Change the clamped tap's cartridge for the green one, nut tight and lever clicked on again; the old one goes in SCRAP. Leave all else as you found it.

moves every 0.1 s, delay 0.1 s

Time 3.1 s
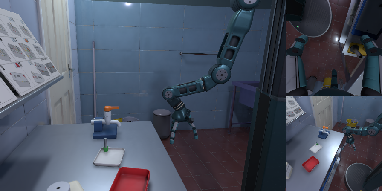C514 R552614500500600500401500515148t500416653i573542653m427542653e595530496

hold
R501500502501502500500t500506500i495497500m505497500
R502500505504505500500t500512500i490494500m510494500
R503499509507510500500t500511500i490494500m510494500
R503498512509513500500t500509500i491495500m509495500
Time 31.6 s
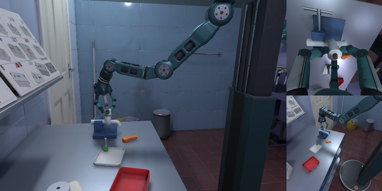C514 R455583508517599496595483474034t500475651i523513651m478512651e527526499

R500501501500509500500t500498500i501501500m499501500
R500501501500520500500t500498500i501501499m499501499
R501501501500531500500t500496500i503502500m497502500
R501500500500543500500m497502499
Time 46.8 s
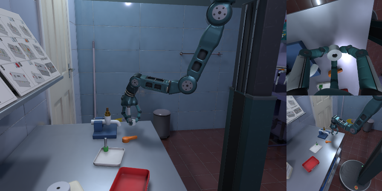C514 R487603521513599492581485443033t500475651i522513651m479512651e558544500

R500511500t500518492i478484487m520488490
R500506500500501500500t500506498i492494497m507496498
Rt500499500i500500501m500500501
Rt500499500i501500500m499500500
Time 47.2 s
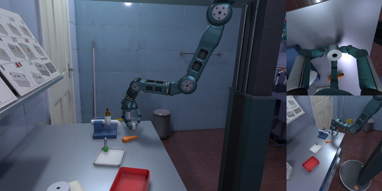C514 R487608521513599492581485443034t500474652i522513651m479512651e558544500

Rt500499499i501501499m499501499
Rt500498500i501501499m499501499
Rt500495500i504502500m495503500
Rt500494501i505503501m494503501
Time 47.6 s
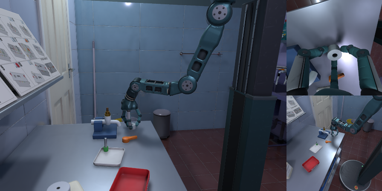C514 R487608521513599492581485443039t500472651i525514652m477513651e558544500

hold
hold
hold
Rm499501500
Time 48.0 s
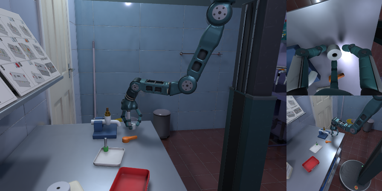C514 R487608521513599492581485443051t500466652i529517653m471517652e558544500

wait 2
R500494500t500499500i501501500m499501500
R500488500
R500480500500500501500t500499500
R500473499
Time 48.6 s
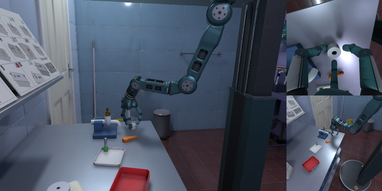C514 R487604521512599492581486443053t500465652i530517653m470517652e558544500

R500464500
R500457500501500501500
R496453498
R491453495501500501500t500503500i497498500m502499500
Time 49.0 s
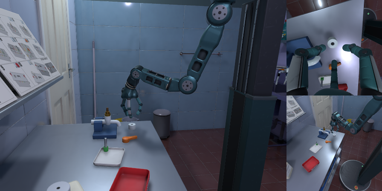C514 R487589521510599493581488442053t500465652i530518653m470517652e558544500

R480458492501500502500t500508500i495497500m507496500
R470466488502500502500t500505500m509495500
R461477484503500503500t500505500i495497500m504498500
R457487481503500504500t500504500i495497500m504498500
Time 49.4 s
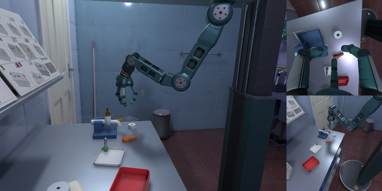C514 R475572516507600496581492442040t500471652i525515653m477513652e546539499

R456494481503500505500t500503499i496498499m503498499
R459498482502500505500t500512495i485491493m516491493
R467507486502500504500t500503499i496498499m503498499
R477516490t500509497i489493495m510494495
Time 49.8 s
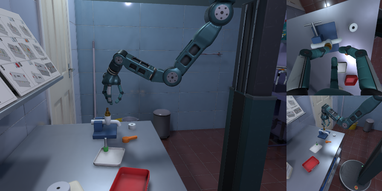C514 R459571509501600499581499442022t500479650i516509650m485509649e537534496

R488524495t500495503i507504504m493504504
R496525498m493504503
R500520500
R501513500
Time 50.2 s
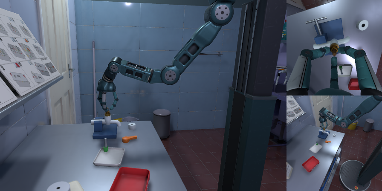C514 R455580508501600500581500442029t500477652i520511652m481511652e534532495

R500507500
hold
hold
hold
R501500501t500503500i497498500m502499501
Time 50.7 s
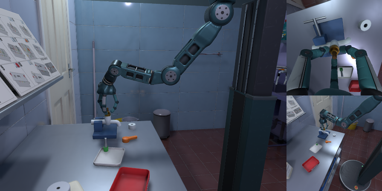C514 R455583507500600500581500442033t500476652i522512653m479512652e535532495

Rt500505500i495497500m503498501
Rt500505500m504498500
Rt500505500i495497500m505497500
Rt500505500i495497500m505497500
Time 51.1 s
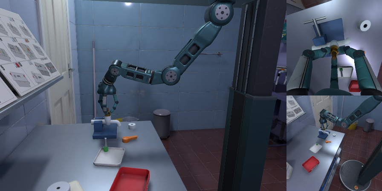C514 R455583508500600500581500442023t500481652i517510653m482510653e535532495

Rt500505500i495497500m505497500
Rt500501500m505497500
Rt500503498i495497497m504497497
Rt500508496i489494493m510494494
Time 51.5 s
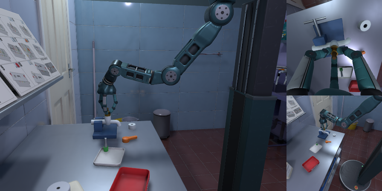C514 R455583508500600500581500442018t500483653i515508654m485509654e535532495

Rt500512494i484491490m515492491
R500499500t500510496i488493493m512493494
R500494500t500509496
R500487499
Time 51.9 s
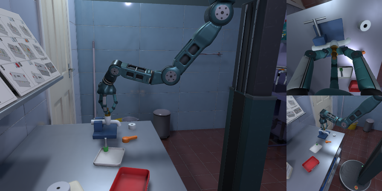C514 R455583508500600500581500442016t500484652i514508652m486508652e535532495

R500479499
R500474499
R500472497
R501474492500499500500
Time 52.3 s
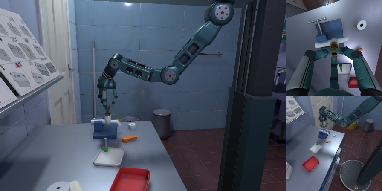C514 R455572507500600500581500442016t500484652i514508652m486508652e533531495

R503482481500497500500i487492493m512493493
R505492468500496500500t500511495i486491492m514492492
R506500456500495499500i485491491
R507502449500493499500t500509495i487492493m512493493
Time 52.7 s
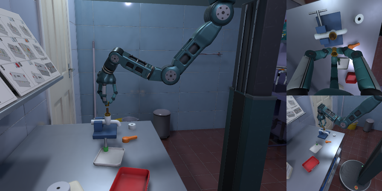C514 R457568495500600500584500446015t500484652i514508652m486508652e534531490

R507503447500493500500t500509496i488493494m511493494
R508504446500493500500
R508505446500493500500
R508508447499493500500
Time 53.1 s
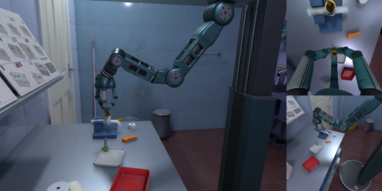C514 R460569473500600501589500455016t500484652i514508653m486508652e536532480

R506517453499494500500
R505526463500496500500
R503531476500498500500
R502531488t500510495i486491492m513492493
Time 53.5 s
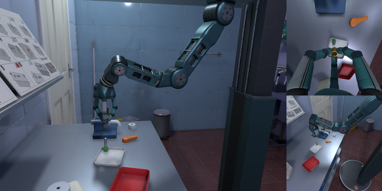C514 R462577457500600501592500461016t500484652i514508653m486508652e538532475

R501524496t500511495i485490491m514491492
R500515499t500513494i483489490m516491491
R500507500t500509496i488492493m511493494
hold
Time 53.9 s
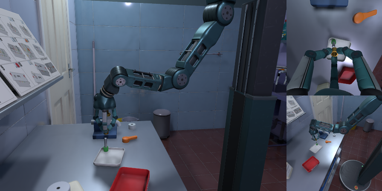C514 R462586455500600500592500461015t500485652i514508653m486508652e539533474

hold
hold
R499503500
R498507500
R498509500
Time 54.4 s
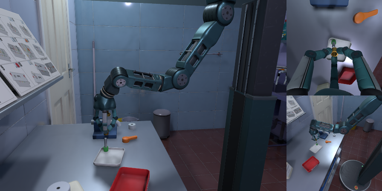C514 R462587456500600500592500461015t500484652i514508653m486508652e539533474

R499509500
R500509500
R500509500
R500511501
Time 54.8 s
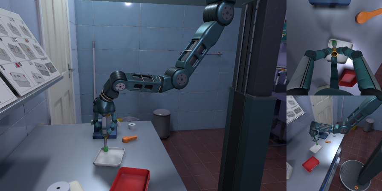C514 R461591455500600500592500461015t500484652i514508653m486508652e539532474

R500513500
R500515500
R500516500
R500515500
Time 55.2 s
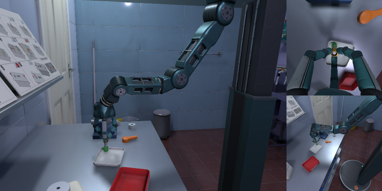C514 R461596456500600500592500461015t500484652i514508653m486508652e538532474

R501512500
R501507500
R500502500
hold
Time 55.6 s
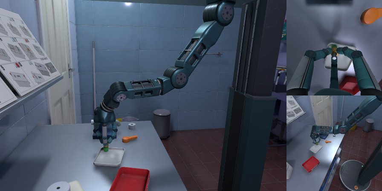C514 R462601455500600500592500461015t500484652i514508653m486508652e538532473

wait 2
Rt500504498i494496497m506497497
Rt500500499i499500500m501500500
Rt500499500i501500500m499500500
Rt500499500i501501500m499501500
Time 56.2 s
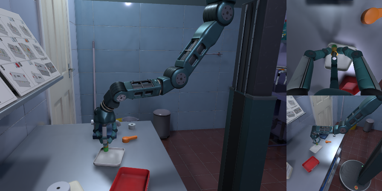C514 R461601455500600500592500461018t500483652i515509653m485509653e538532473

Rt500498500i502501499m498501499
Rt500497500m498501500
Rt500494500i506503500m495503500
Ri505503500
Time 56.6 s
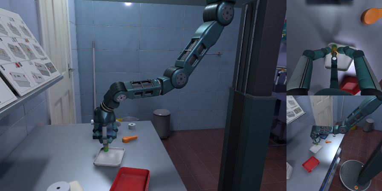C514 R462601456500600500592500461024t500479652i517510652m482510653e538532473

hold
hold
R500497500t500496500i503502500m497502500
R500491500
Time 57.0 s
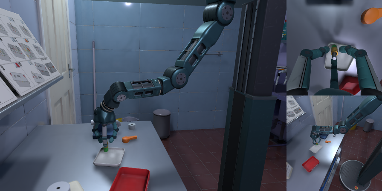C514 R461601455500600500592500461033t500476652i521512652m478512653e538532473

R500483500
R500474500
R500465503
R499456507500501500500
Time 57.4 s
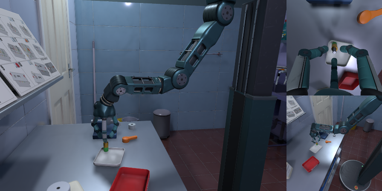C514 R462591456500600500592500461038t500473652i524514653m476514653e539533474

R498454516t500505500i496497500m505497500
R496457527500501499500
R495468539500502499500t500505500i496497500
R493478547500503500500t500503499i495497498m505497498
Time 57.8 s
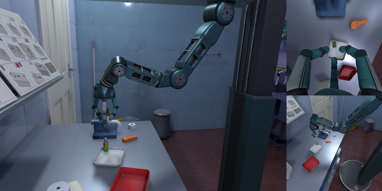C514 R460575464500600500592500460030t500477652i520512653m480512653e538533476

R494489551500503500500t500510496i487493494m513493494
R493494553500503500500t500501500i499500500m500500501
R493497553m497502502
R493498554501502500500
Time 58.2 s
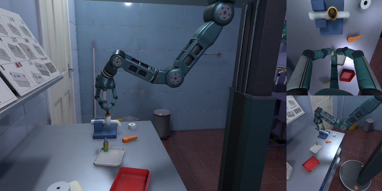C514 R457570488500600500590500456020t500481651i515509651m484509652e536533487

R494501550501503500500t500498501
R494505544
R496512531500502500500t500501500i499499500m503498499
R498521517t500506498i492496497m509495496
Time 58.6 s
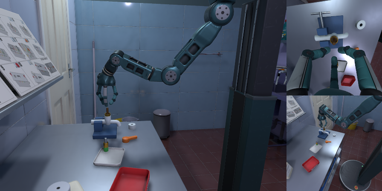C514 R455571505500600500588500453025t500479652i518510652m482510653e534532494

R500524506t500502499i498499499m503498498
R500519501t500507497i492495496m508495496
R500511500t500498501i503502502m496502502
hold
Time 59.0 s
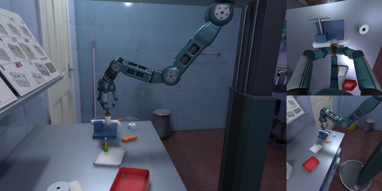C514 R455580508500600500588500452012t500485650i512507650m488507650e535533496

Rt500496502i505503503m494504503
Rm497502501
Rt500504500i496498500m503498500
Rt500504500m504498500
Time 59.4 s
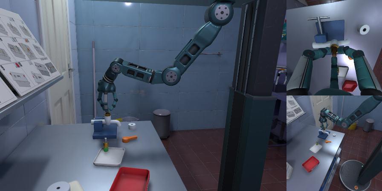C514 R455580508500600500588500452021t500482652i516509653m484509652e536533496

Rt500504500i495497500
Rt500504500i495497500m504498500
Rt500504500i496497500m504498500
Rt500504500i497499499m504498500
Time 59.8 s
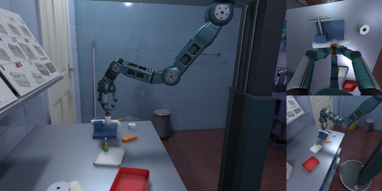C514 R455580508500600500588500452011t500487652i511507653m488507652e536533496

Rt500499500m501499500
Rt500511494i484491490m515491491
Rt500522486i471483477m528484478
Rt500529480i463479466m535480467
hold
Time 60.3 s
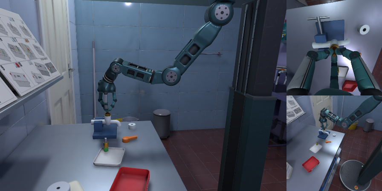C514 R455580508500600500588500452006t500489651i509505652m490506652e536533496

Rt500525483i467481471m532482472
Rt500519488i473484479m526485480
Rt500518489i474485480m525486481
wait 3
R500498500
hold
hold
R500494500
R500490500
R499486500t500520488i472484478m527485479
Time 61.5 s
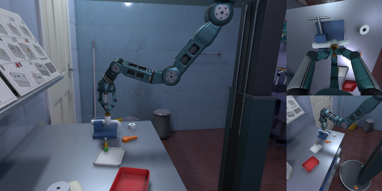C514 R455580508500600500588500452005t500489651i509505652m490506652e536533496

R500484500t500523485i469482473m530483474
R500481500t500525483i466481470m533481471
R500481500t500527481i465480467m534481468
R500481500
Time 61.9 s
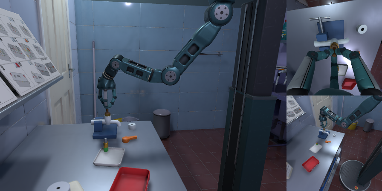C514 R454574508500600500588500452005t500490651i509505652m490506652e534532496

R502482499t500526482i465480468
R503481497
R503481493500499499500t500524484i467481471m532482472
R506487482500496499500t500518489i473485479m526486480
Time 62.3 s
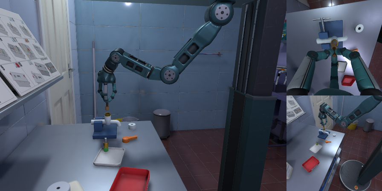C514 R455567507499600500588501452005t500490651i509505652m490506651e533531496

R511496470500494500500i473485480
R517502459500491500500m526486480
R519505452500490500500m526486480
R520507449500489499500
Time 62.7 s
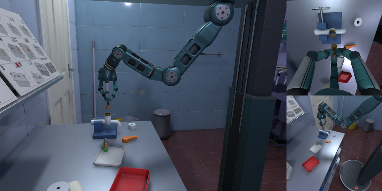C514 R459564496499600500592501460005t500490651i509505652m490506652e536533491

R519507449500489499500
R519507450500489500500
R519507450499489500500
R520507449499489500500
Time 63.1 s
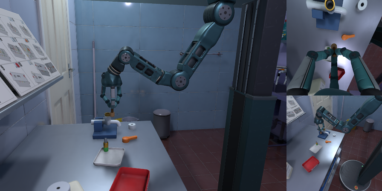C514 R467566475500600501597501475005t500490651i509505652m490506652e543537483

R520506449499489499500
R520506449500489499500
R519507449500489500500
R519507449499489500500
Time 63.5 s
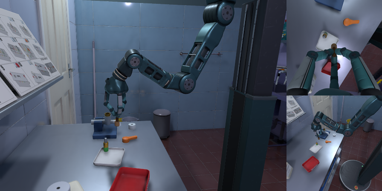C514 R476569454500600501600500491005t500490651i509505652m490506652e548538476

R519507450499489500500
R519506450499489500500
R519506450500489500500
R519506449500489500500
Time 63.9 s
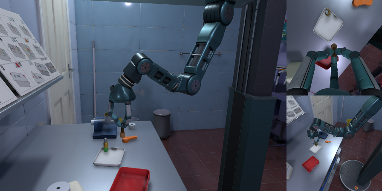C514 R485573430500600500600500509005t500490651i509505652m490506652e552538467

R519507449499489500500m526486480
R519508451499489500500m527486480
R518510455500490500500t500521487i470483475m530484476
R513516467500494500500t500519488i471484477m528485478
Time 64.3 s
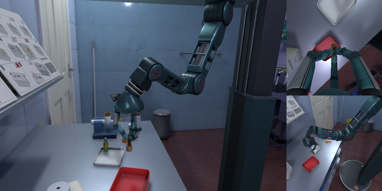C514 R493576409500600501597500525005t500490651i509505652m490506652e554535458

R508521479499497500500t500522486i468483473m531484474
R504519490t500525484i466481470m534482470
R501514497t500524485i467481471m533483472
R500507500t500518489i472485479m527486479
